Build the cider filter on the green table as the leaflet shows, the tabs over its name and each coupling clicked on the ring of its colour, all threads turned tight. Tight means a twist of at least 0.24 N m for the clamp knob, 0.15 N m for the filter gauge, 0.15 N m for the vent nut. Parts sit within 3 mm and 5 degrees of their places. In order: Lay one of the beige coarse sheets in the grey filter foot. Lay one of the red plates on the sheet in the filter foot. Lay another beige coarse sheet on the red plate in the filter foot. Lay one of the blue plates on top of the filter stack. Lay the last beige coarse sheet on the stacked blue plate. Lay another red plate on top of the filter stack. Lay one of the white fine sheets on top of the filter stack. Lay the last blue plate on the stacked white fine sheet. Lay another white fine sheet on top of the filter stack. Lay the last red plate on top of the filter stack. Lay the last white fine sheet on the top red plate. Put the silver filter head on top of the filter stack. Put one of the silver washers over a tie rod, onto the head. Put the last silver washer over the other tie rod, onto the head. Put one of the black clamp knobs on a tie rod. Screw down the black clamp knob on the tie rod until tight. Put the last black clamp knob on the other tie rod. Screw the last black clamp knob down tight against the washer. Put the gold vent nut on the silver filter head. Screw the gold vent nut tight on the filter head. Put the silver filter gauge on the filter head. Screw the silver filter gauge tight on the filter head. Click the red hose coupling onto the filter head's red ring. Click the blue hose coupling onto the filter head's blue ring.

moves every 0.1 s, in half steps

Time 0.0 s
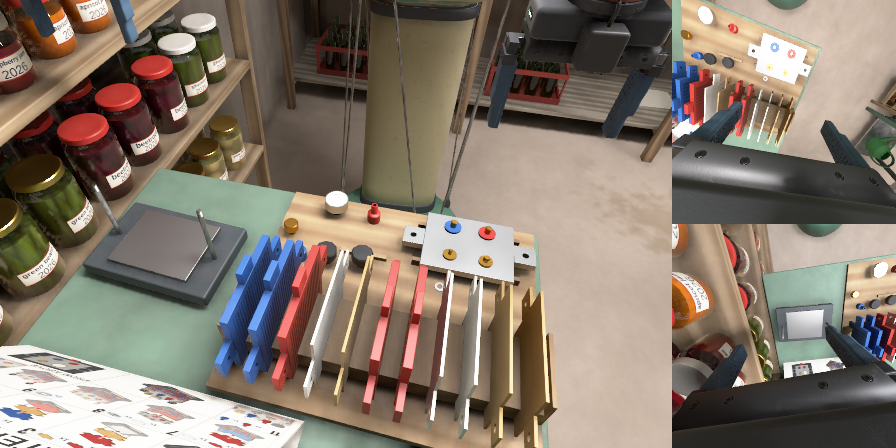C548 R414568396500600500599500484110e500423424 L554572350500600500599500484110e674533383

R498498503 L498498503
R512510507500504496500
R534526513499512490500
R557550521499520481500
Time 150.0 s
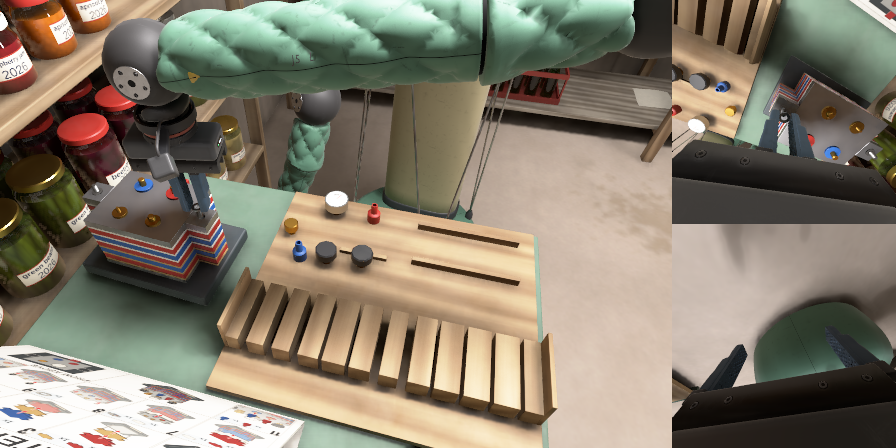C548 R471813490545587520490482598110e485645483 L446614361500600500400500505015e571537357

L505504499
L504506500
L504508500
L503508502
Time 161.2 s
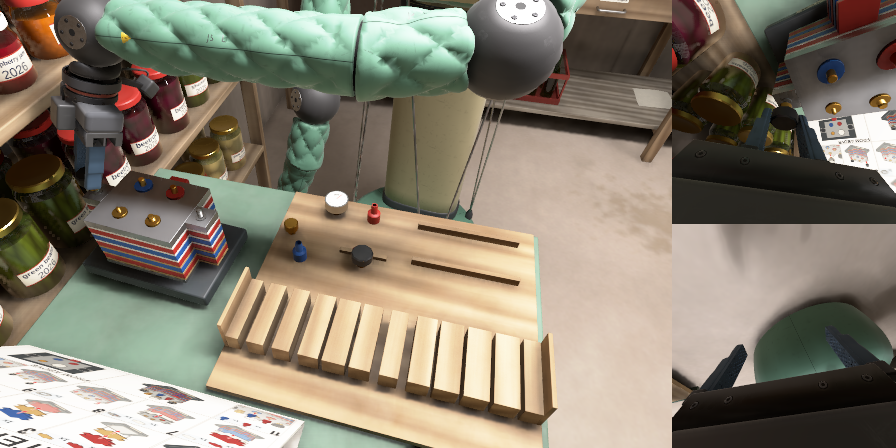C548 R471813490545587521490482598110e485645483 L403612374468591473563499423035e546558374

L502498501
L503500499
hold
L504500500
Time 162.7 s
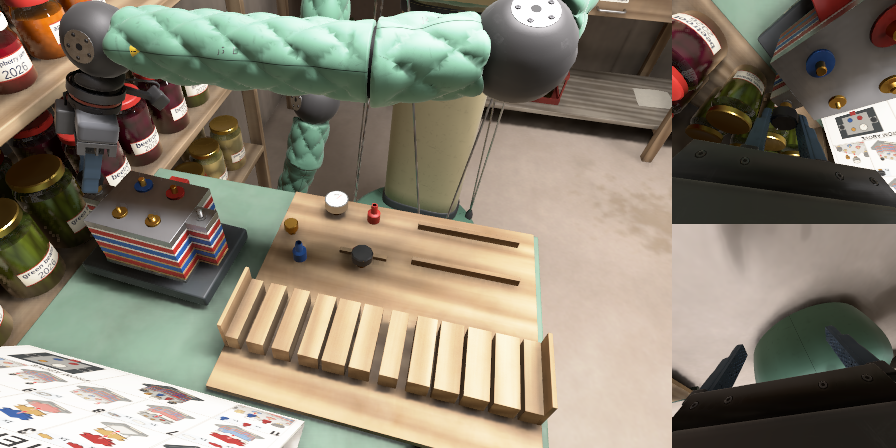C548 R471813490545587521490482598110e485645484 L402613374460591485536500407035e549559372

L502502504500588500500
L502502504498588499500
L502502504498588499500
L502502504500586500500e478506515
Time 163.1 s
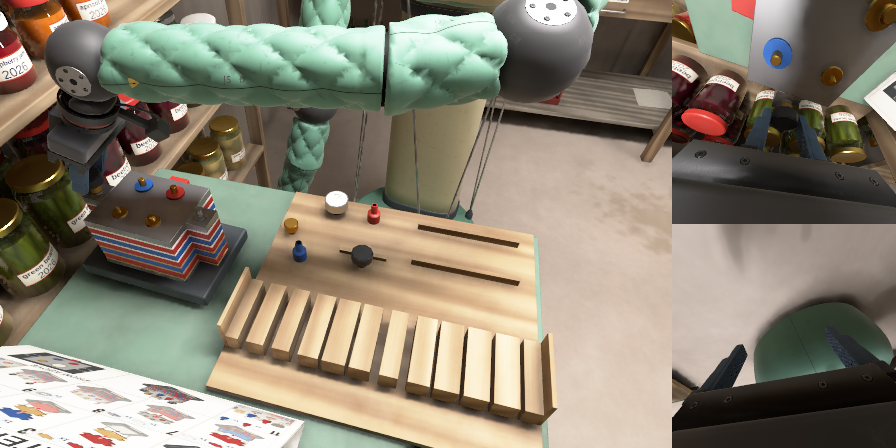C548 R471813490545587520490482598110e485645484 L402613375459591511476500403035e551557370

L502502504500586500500
L502502504500590500500
L502502504499590502500
L503502502499592502500e426490545
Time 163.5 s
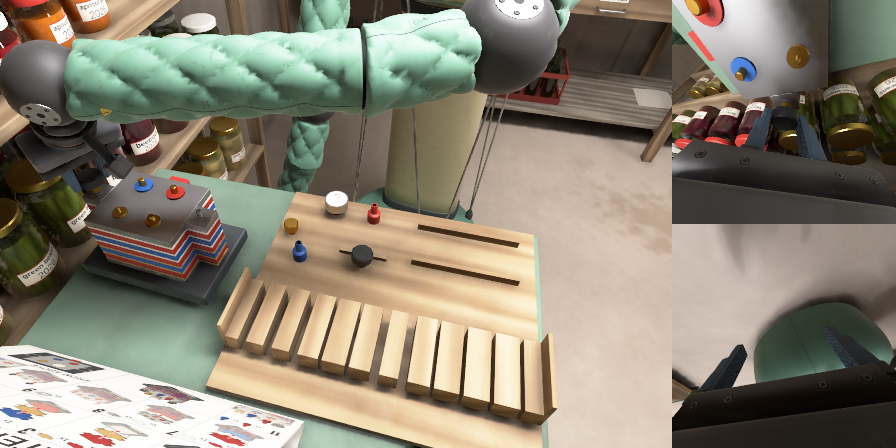C548 R471813490545587520490482598110e484645484 L403613375474591533423501436035e544557374

L503502502499584502500
L503502502499554502500
L502502501499518502510
L501502498499468502509
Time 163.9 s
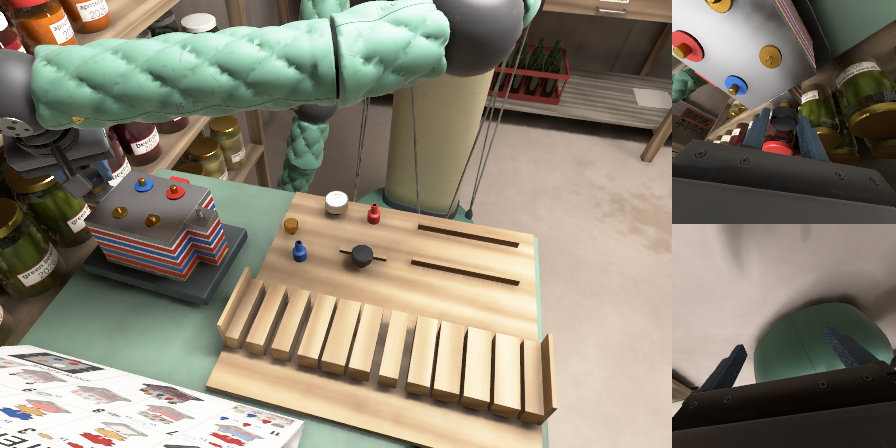C548 R471813490545587521490482598110e484645484 L403613375484591539408501461045e536555379

L501502498499432502500e544518475
L504494498499414502500
L503492499499412502500
L500496500500408500500
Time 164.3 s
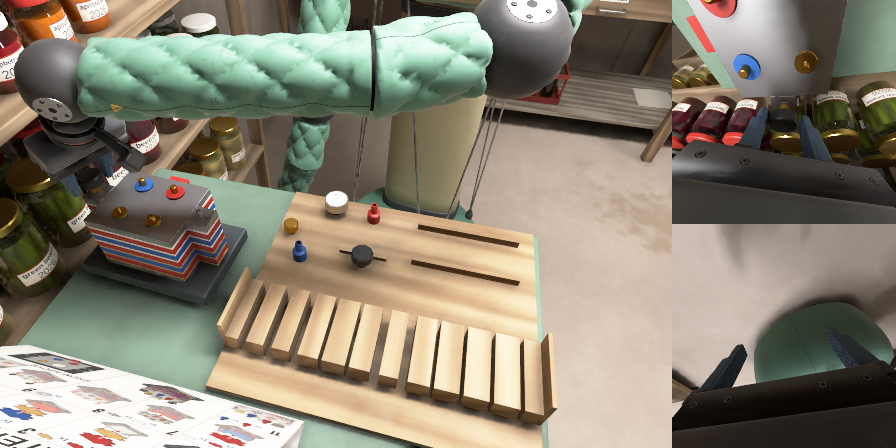C548 R471813489545587521490482598110e485645483 L403614375465591522446499416044e547557372

L499496502502408501500e523536500
L499496502502412501500e509576524
L502500501502406501500e497614549
L502498497500400500500e481612565
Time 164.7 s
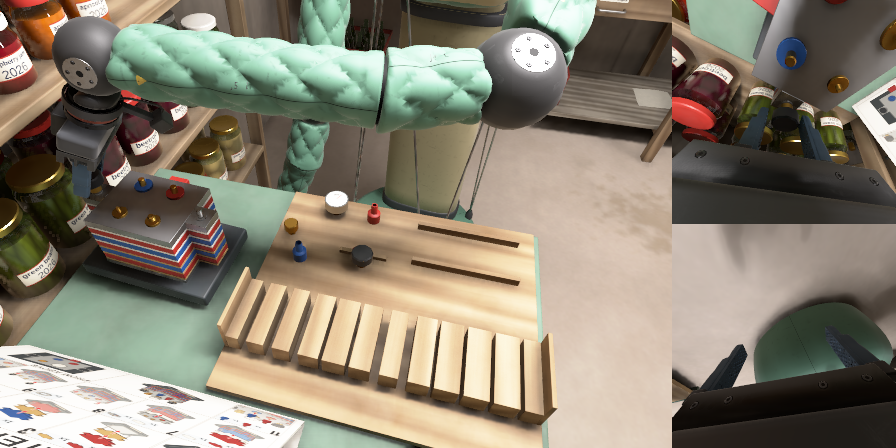C548 R471813490545587520490482598110e485645483 L402614374458591497508500400044e552570375

L505498496500400500500
L504496498500404500500
L504496498498428499500
L503496502498464499500
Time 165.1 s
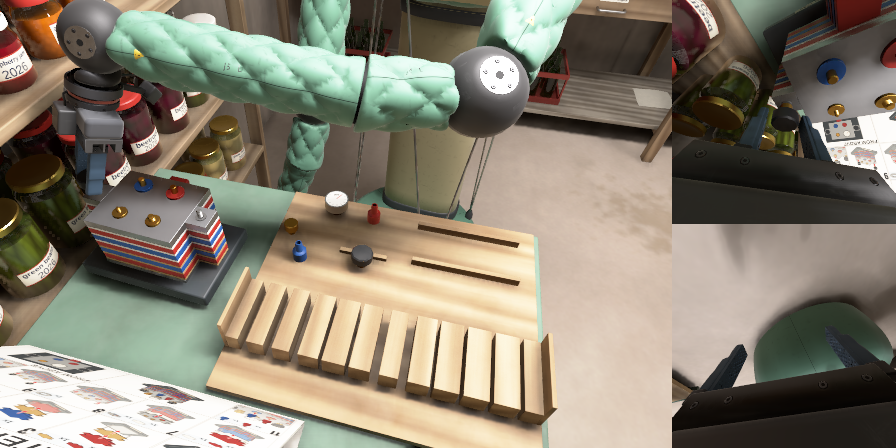C548 R471813490545587520490482598110e485645483 L402614374467591474562500421044e546580384

L504498500500508500486
L503498502500552500500
L503496502500582500500e524474470
L502496504500594500500
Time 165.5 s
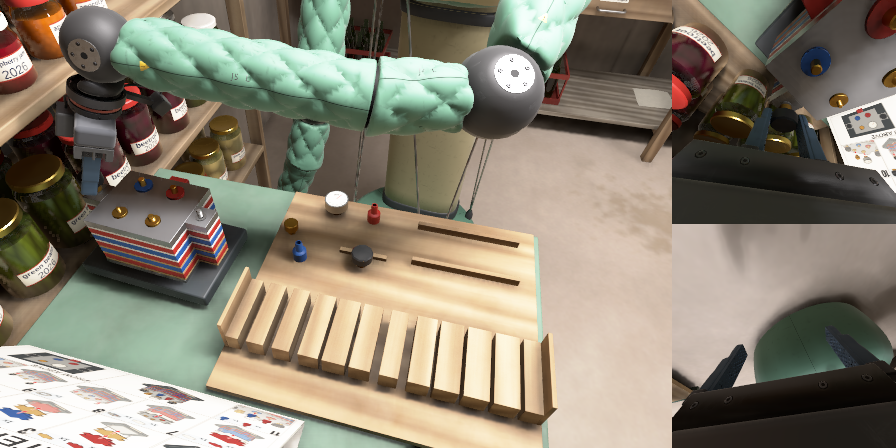C548 R471813489545587521490482598110e485645483 L402614374460591489528500404034e550578380

L502496504500596500500
L502496504500596500500e492474491
L502496504500594500500e480466495
L504496505500594500500e467438490
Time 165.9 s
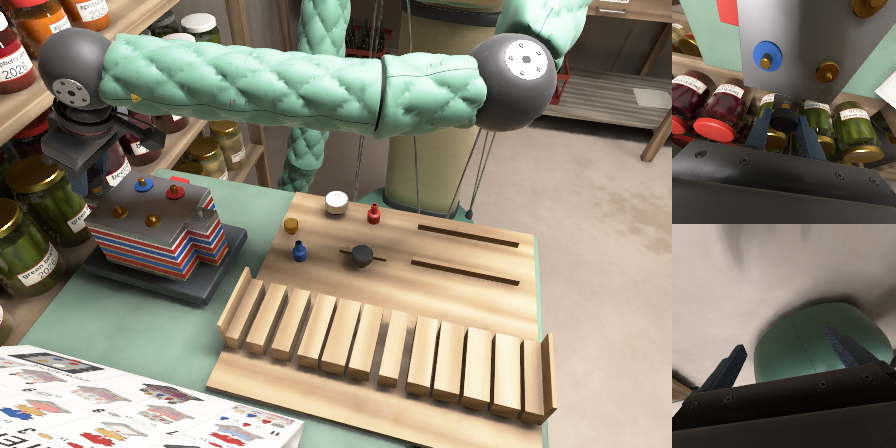C548 R471813490545587520490482598110e485645483 L402614375461591517461501408034e550572377

L504496505499594502500e453434498
L505496503499592502500
L503496502497590501500
L503496502499584502500
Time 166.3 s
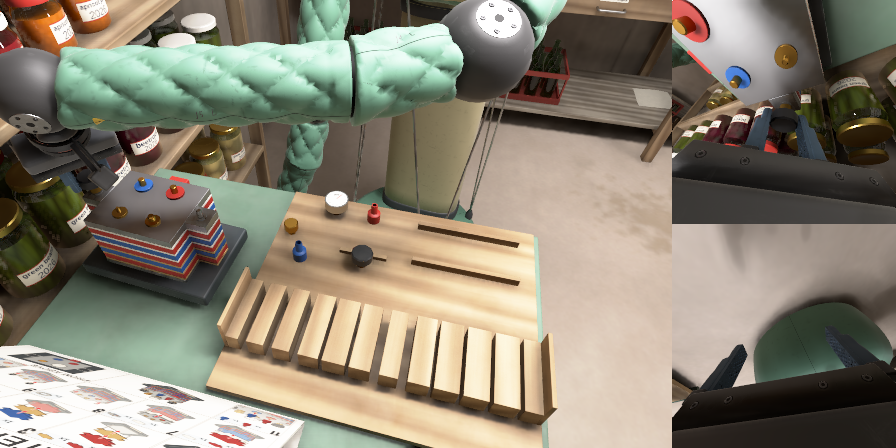C548 R471813490545587520490482598110e484645484 L403614375480591537414501450034e541562378

L503496502499554502500
L503496499499512502510
L501496498499464502509e517510491
L499496497499428502500
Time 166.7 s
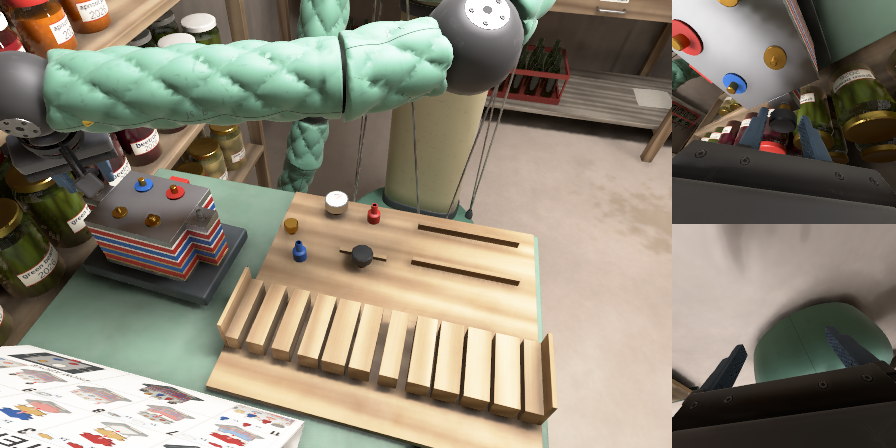C548 R471813489545587521490482598110e485645484 L403614375478591536415500448043e538561380

L501494498499412502500
L502494501500408500500e544538488
L501496503500406500500e532570513
L498498503502406501500e513606546
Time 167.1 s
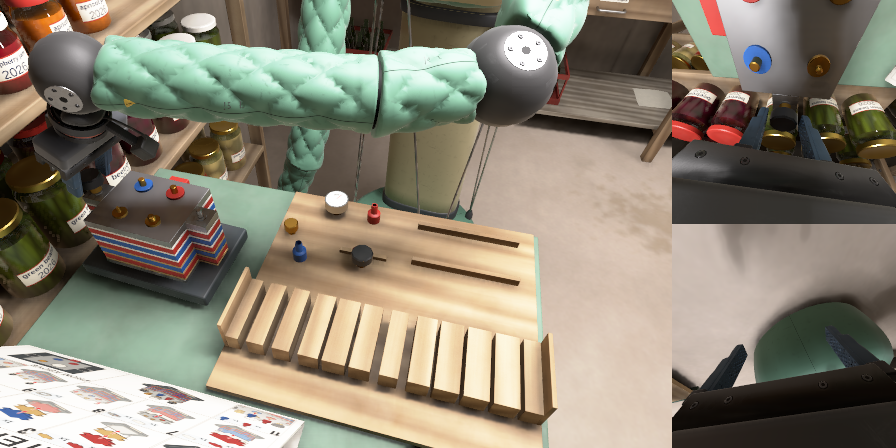C548 R471813490545587520490482598110e485645483 L402614375461591515463500407043e549569376

L500498500502402501500e500600556
L502498497500398500500
L503496495498398499500
L504498498500402500500
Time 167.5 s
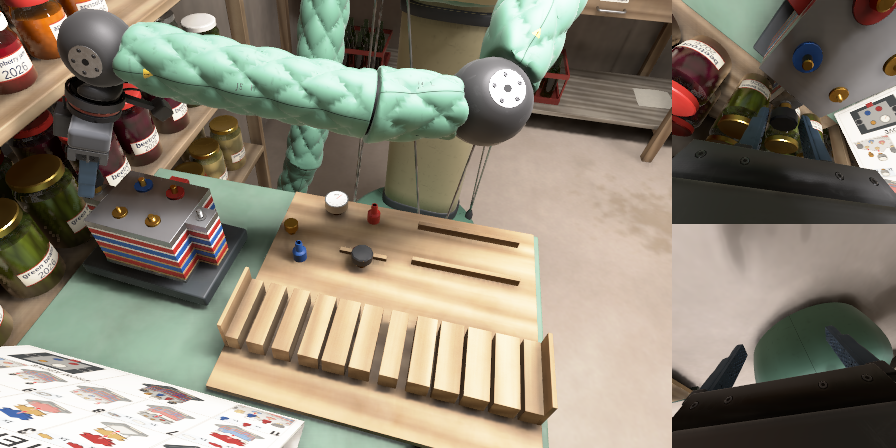C548 R471813490545587521490482598110e484645484 L402614374460591486533500406043e549584384

L504498500500410500500
L504498500500442500500
L503496502498478499487
L503496499498526499500
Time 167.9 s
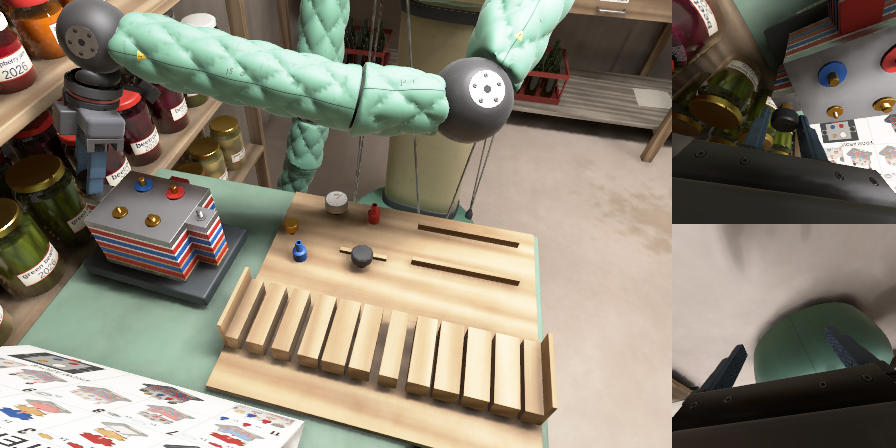C548 R471813490545587521490482598110e484645484 L403614374467591474561500421034e545587389

L502496501500566500500e520482472
L502496504500592500500e526466459
L502496504500600500500
L502496504500602500500e503460474
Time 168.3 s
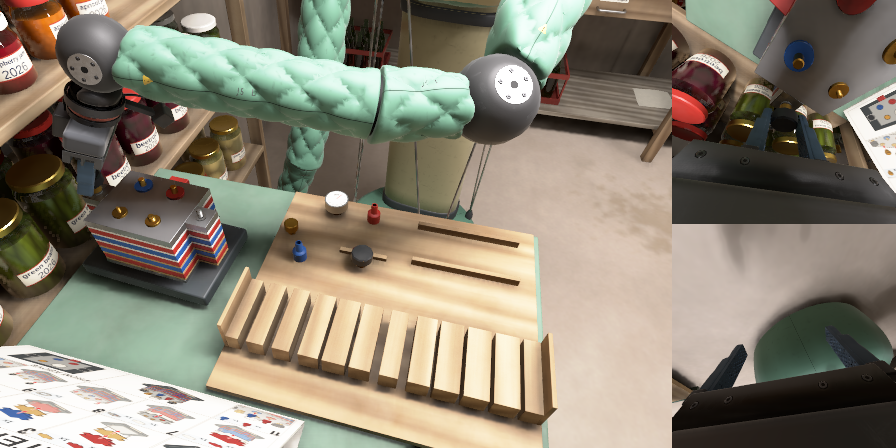C548 R471813490545587521490482598110e485645484 L402614374458591499503501400034e550582383

L501496505499600502500e490436469
L503496506499600502500e478404462
L504496505497598501500e461412480
L505496503497594501500
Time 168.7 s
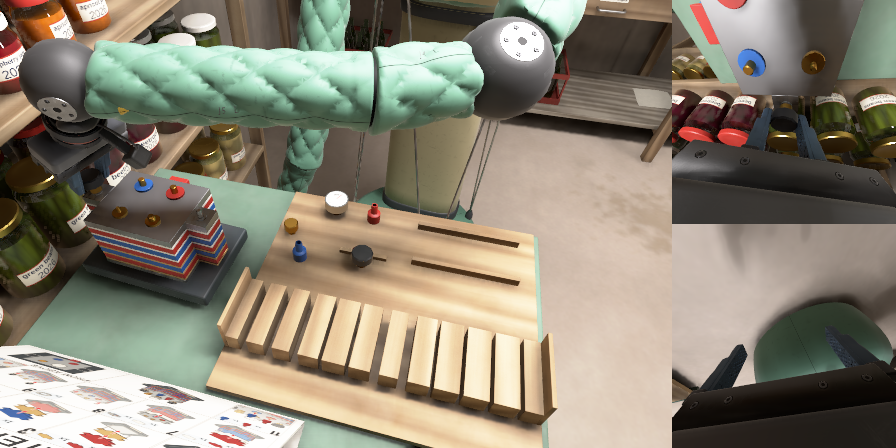C548 R471813490545587521490482598110e484645484 L402614375467591527439501421034e547567376

L503496502497592501500
L503496502498590503500
L503496502498566503500
L503496499
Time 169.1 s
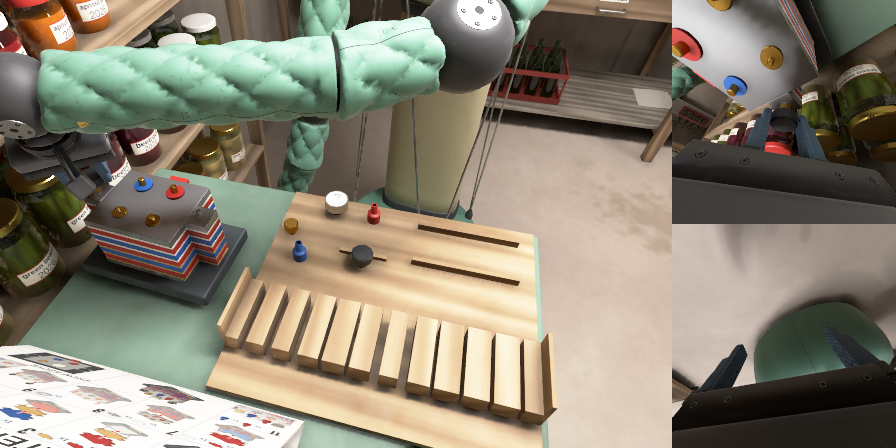C548 R471813490545587520490482598110e485645484 L403614376485591540407501463034e536561382

L503496499499508502500
hold
L503496499499500502510
L501496498499476502500e510502494
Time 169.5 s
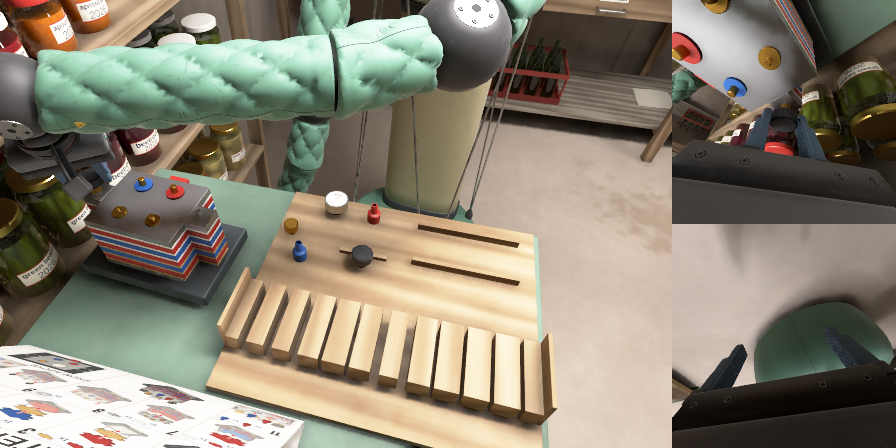C548 R471813490545587521490482598110e485645484 L403614376485591539407501462040e535561382

L499496497499440502500
L501496498499416502500
R502494501 L502496501499408502500e551546488
L502496501499404502500e535580515
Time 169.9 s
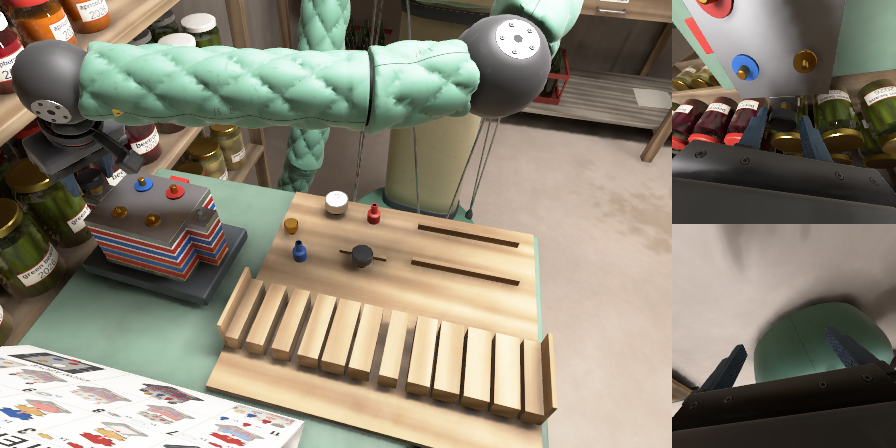C548 R471813489545587521490482598110e485645483 L403614375465591523444500417044e546567377

L500496500502404501500e520590534
L500498500502402501500
L499496497500402500500
L502496497500402500500
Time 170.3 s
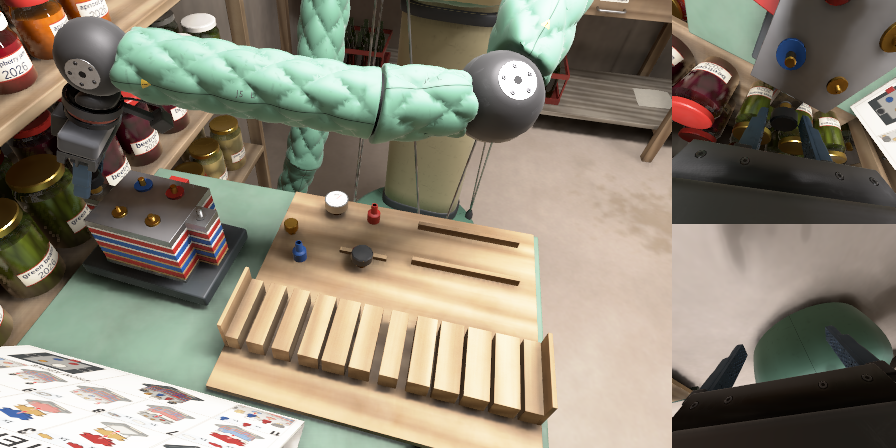C548 R471813490545587520490482598110e485645484 L402614374458591496509500400044e550580381

L504498498500404500500
L504498500500406500500
L504496500500428500500
L504496500500462500500
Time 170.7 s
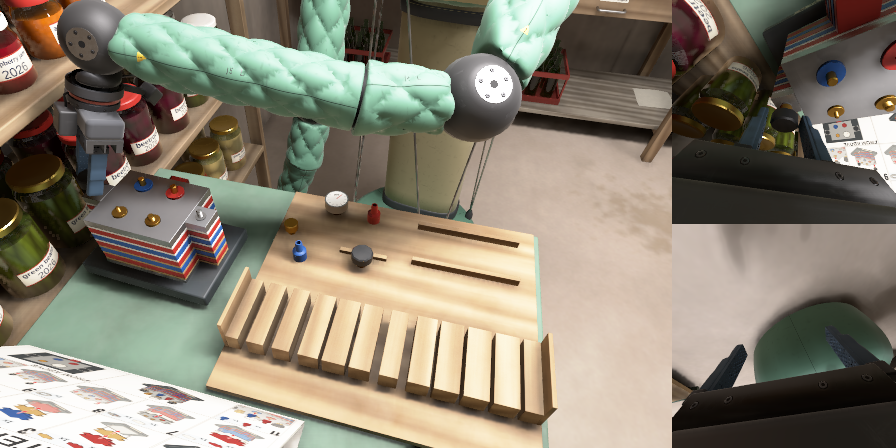C548 R471813490545587520490482598110e485645484 L402614374467591474562500422044e546584387

L503496499500508500486
L503496499500554500500
L503496502500582500500e525470464
L502496504499594502500
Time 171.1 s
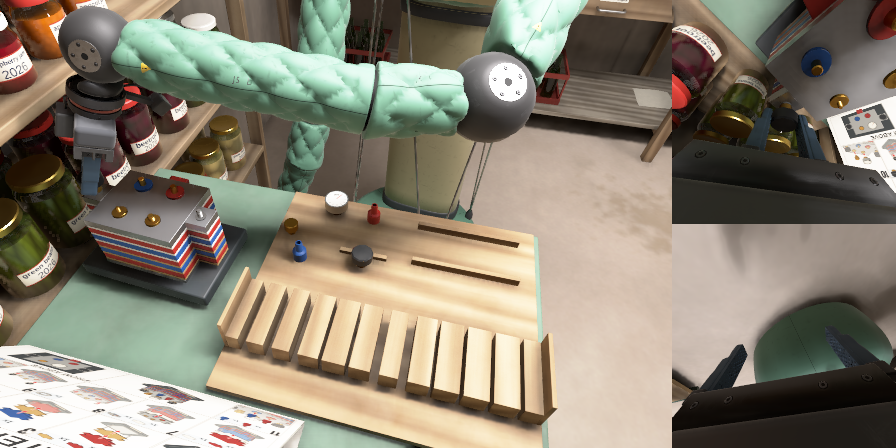C548 R471813489545587521490482598110e485645483 L402614374460591488528500404034e549582383

L504496505499598502500
L504496505500598500500e495468485
L504496505500600500500e478456490
L504496505500598500500e467430486
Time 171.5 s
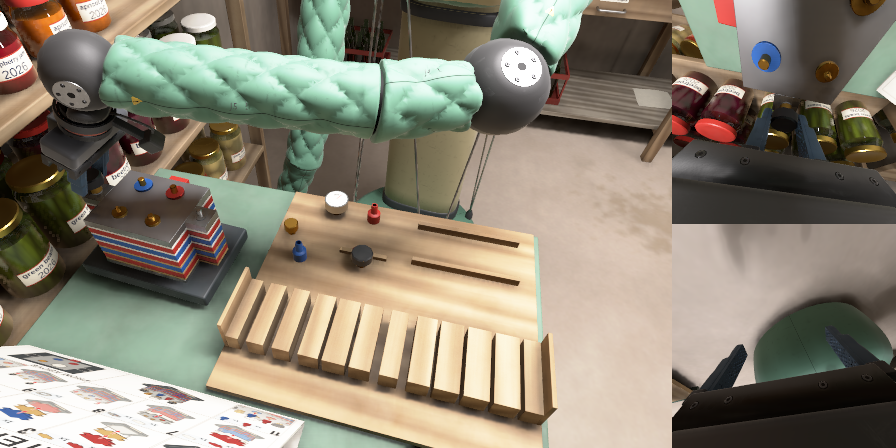C548 R471813490545587521490482598110e484645484 L402614375462591518460501408034e550575379

L505496503499596502500e452432496
L505496503497596501500
L506496501497596501500
L504496500499580502500
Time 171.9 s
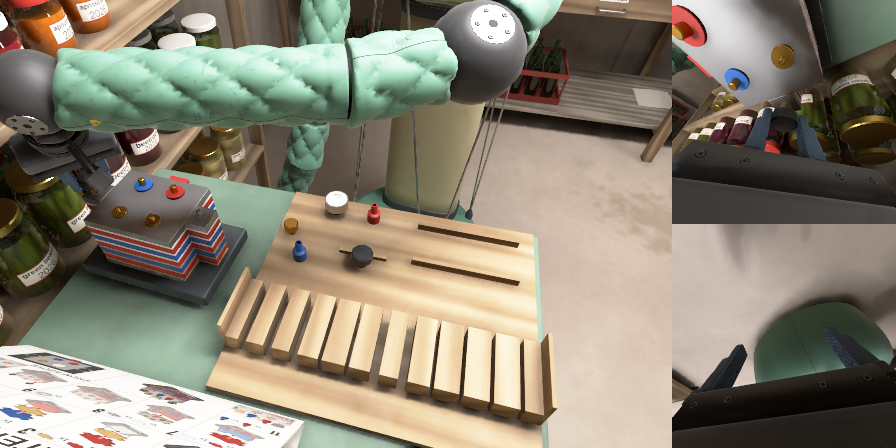C548 R471813490545587520490482598110e485645483 L403614376481591538412501453034e540564380

L504496500499544502500
L503496499499502502510
L502496497499456502500e524510486
L500496496499424502500
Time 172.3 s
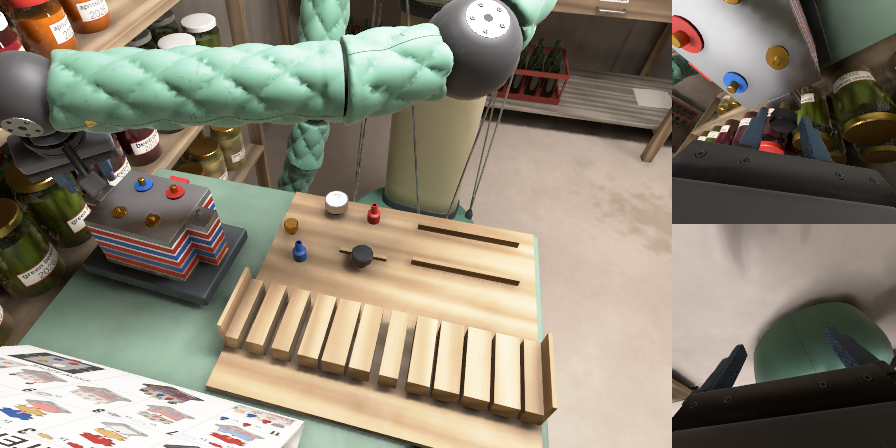C548 R471813489545587521490482598110e485645483 L403614375477591535416500445044e538563380

L501496498499408502500
L500496504500404500500e539570508
L499496502500402500500e523598536
L499498502500402500500
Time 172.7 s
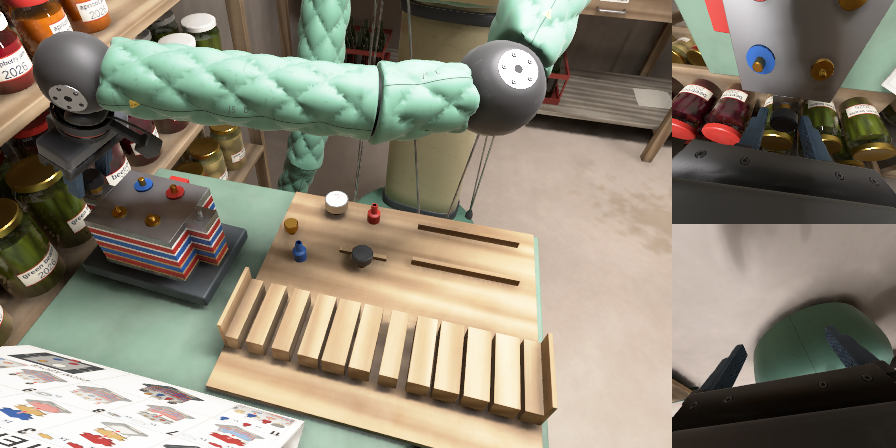C548 R471813490545587520490482598110e485645484 L402614375460591513469500405044e549576380

L499496497500402500500
L502496497500402500500
L504498498499400502500
L504496498499404502500
